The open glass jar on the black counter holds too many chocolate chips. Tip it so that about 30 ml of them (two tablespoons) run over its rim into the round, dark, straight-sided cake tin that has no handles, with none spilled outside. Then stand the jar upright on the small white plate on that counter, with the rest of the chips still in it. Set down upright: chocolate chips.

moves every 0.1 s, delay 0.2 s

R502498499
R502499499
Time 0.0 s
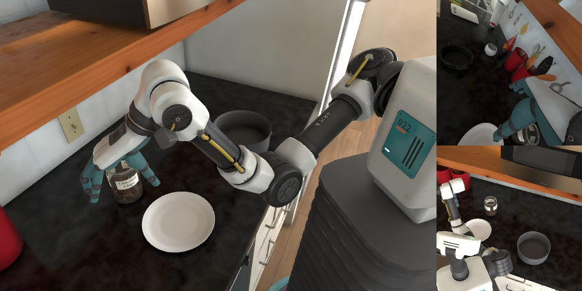C540 R454609349500600500405500469096t515488623i521606624m504606625r487607622l472604602e529618363

Re502499501
Re505496502
R501498499e506493502
Re507493503
Re507495502
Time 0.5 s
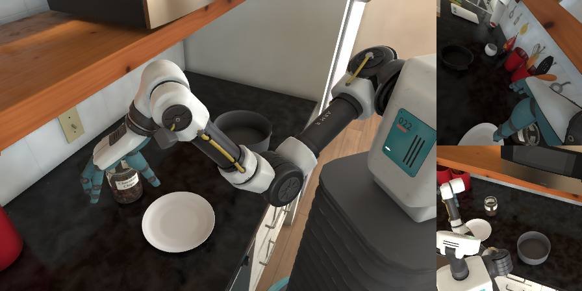C540 R454609349500600500405500469096t515488623i521606624m504606625r487607622l472604602e530617363

R502499499e506495502
Re504496501
hold
hold
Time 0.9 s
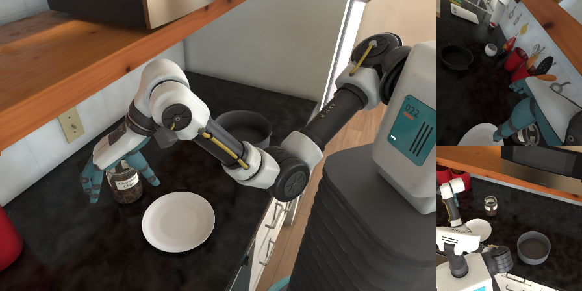C540 R454609348500600500405500469096t515488623i521606624m504606625r487607622l472604602e533614364

hold
hold
hold
hold
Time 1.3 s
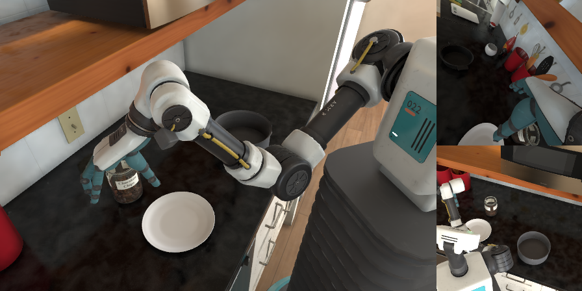C540 R454610348500600500405500469096t515488623i521606624m504606625r487607622l472604602e533614364

R500499503498501502500
R497501506496502504500
R493504512492504506500
R490505516489506509500
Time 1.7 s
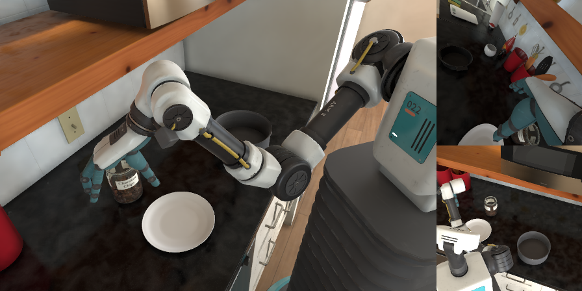C540 R453610349499600498405498470096t515488623i521606624m504606625r487607622l472604602e533614364

R489507519488508511500
R488506519488508512500
R488505518488508513500
R488505518488509513500
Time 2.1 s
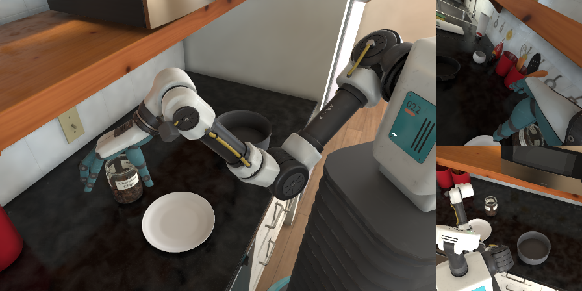C540 R448613356485598484404482480096t515488623i521606624m504606625r487607622l472604602e535622372

R489505518488509513500
R489504518489509513500
R489504519489510513500
R489504519489510513500
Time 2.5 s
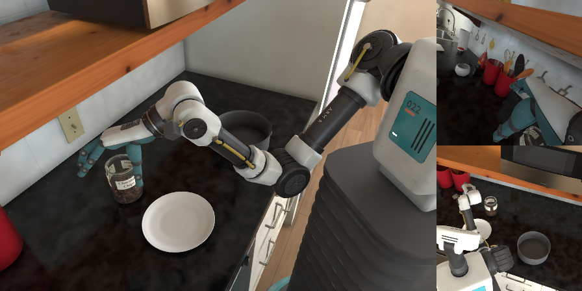C540 R442615363465589471407463497096t515488623i521606624m504606625r487607622l472604602e540632382

R489504520489509513500
R488504521488508513500
R488505523487508513500
R488506525487508513500
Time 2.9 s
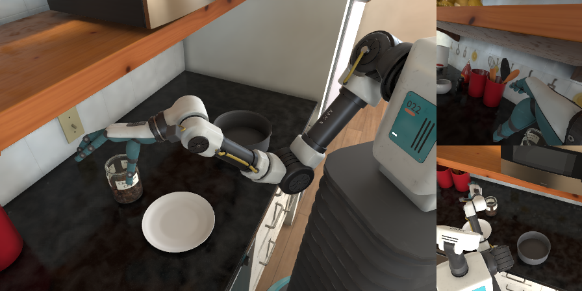C540 R436617371446575463416447516096t515488623i521606624m504606625r487607622l472604602e546639391

R487507526486506512500
R486506527485504512500
R485505528484502511500
R486504526485500510500
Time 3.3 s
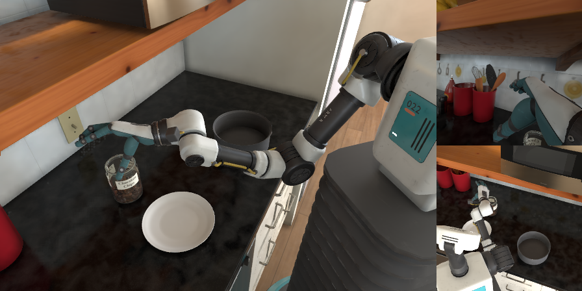C540 R429619382430557456429439535096t515488623i521606624m504606625r487607622l472604602e551643402

R490502519489498507500
R495500512493498504500
R499498505496499502500
hold
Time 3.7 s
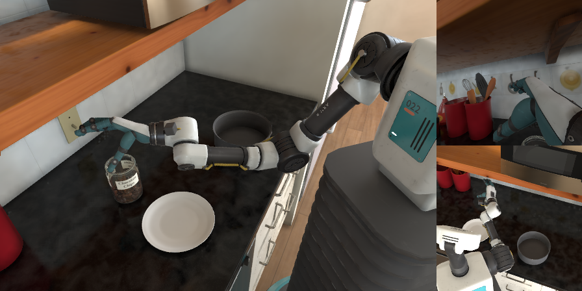C540 R423621391425539447435439546096t515488623i521606624m504606625r487607622l472604602e550643413

hold
hold
hold
hold
hold
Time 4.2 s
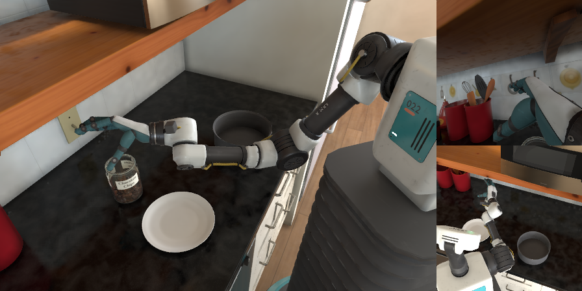C540 R423621392425537445436439547096t515488623i521606624m504606625r487607622l472604602e550642415

R502496499
R502495498
hold
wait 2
R501498500
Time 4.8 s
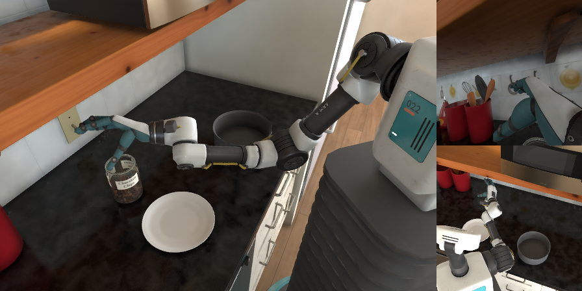C540 R423620392425537445436439547096t515488623i521606624m504606625r487607622l472604602e550642415

R500498502499499501500
R497498506497498503500
R495498510494496504500
R494499513492494504500
R495500514492492503500
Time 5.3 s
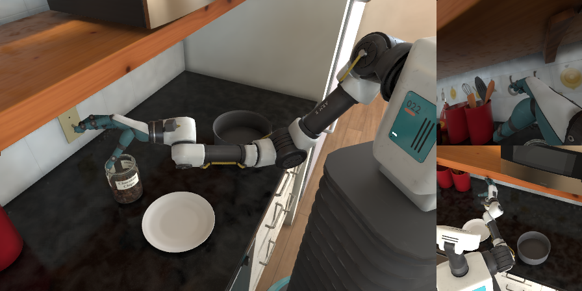C540 R422620393425534443437439547096t515488623i521606624m504606625r487607622l472604602e549642416

R497501513493493501500
R499500508495494500500
R501499503
hold
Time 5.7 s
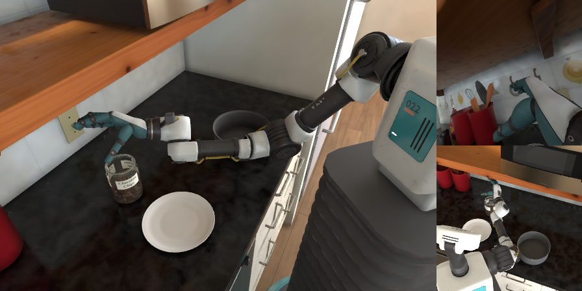C540 R420621399430525433434442547096t515488623i521606624m504606625r487607622l472604602e547639423

R502498499
hold
hold
R501498502499498500500
R500498506497495500500
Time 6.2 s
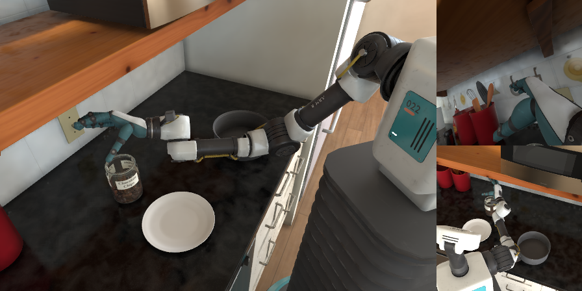C540 R420621399432524431433443547096t515488623i521606624m504606625r487607622l472604602e546638425

R500498511494490499500
R502499515492486498500
R504501517492484495500
R506504518493483492500
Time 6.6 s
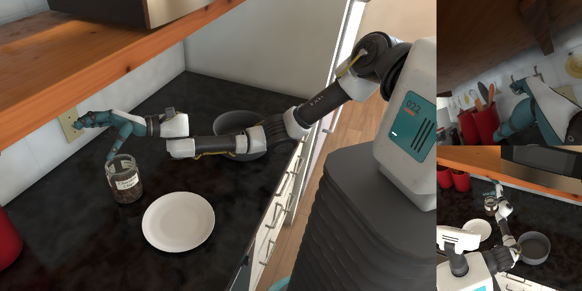C540 R420621401437521425429445544096t515488623i521606624m504606625r487607622l472604602e544636428

R508506519494484490500
R509508519495485488500
R510511519497486486500
R510514518499487485500
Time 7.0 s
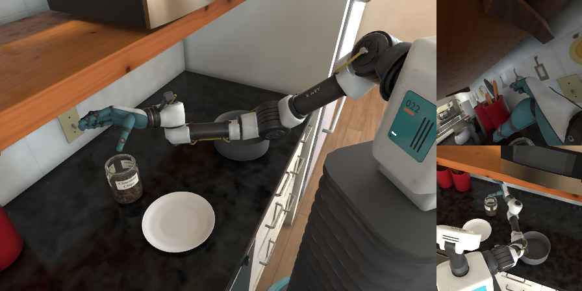C540 R422624409461518410414459530096t515488623i521606624m504606625r487607622l472604602e539628438

R510518518500489484500
R510522517502490483500
R510528514505491483500
R509530510507493485500
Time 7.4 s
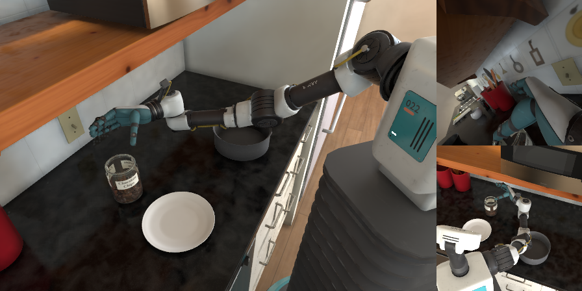C540 R426630416479521405404477516096t515488623i521606624m504606625r487607622l472604602e535623441

R508526504507495489500
R506517500506497493500
R504507498
hold
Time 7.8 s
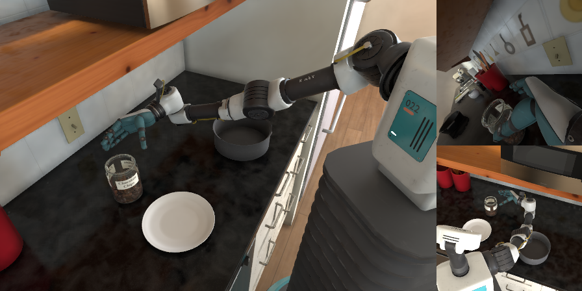C540 R430643421495531405400498505096t515488623i521606624m504606625r487607622l472604602e529616441

R502498499
hold
hold
R502502495
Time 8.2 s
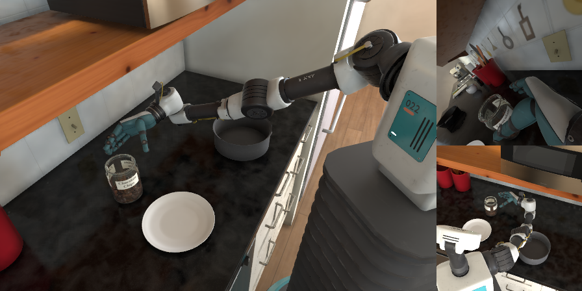C540 R430645421497534406400500503096t515488623i521606624m504606625r487607622l472604602e529615441

R502507490
R502513482
R501517476
R501517472
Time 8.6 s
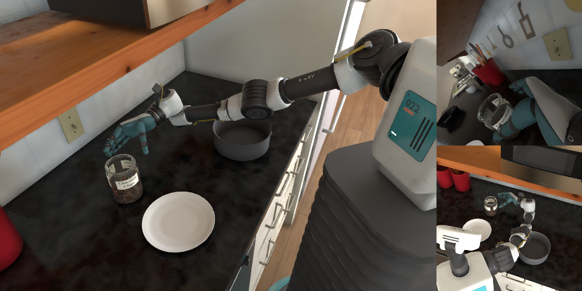C540 R430648418497534406400500503096t515488623i521606624m504606625r487607622l472604602e528617438

R501513472
R501509475
R501505479
R502502485
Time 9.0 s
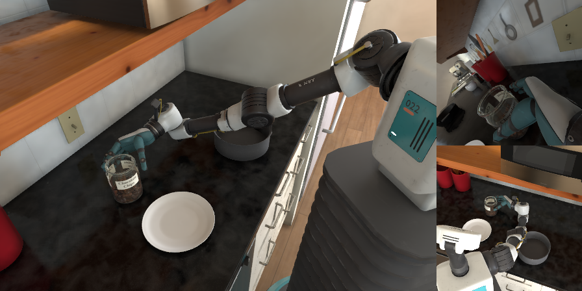C540 R430655409497534406400500503096t515488623i521606624m504606625r487607622l472604602e528619434

R502500490
R502499495
hold
hold
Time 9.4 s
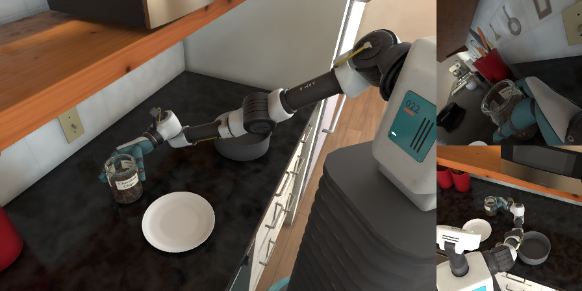C540 R429657403497534406400500504096t515488623i521606624m504606625r487607622l472604602e529622431

hold
hold
R503498498
hold
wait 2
